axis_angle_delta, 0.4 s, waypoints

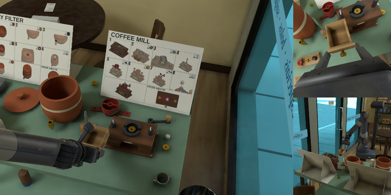R 294 -274 131, 58 -22 -78, -35 -94 0, 83. Base. Camera -310 -381 995, 70 -9 -71, -9 -100 4

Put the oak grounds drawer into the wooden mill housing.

position: -2.9 -8.3 -2.8; rotation: -0.30 -0.01 0.95 0.9; gripper: 7.2
base: 0.0 0.0 0.0
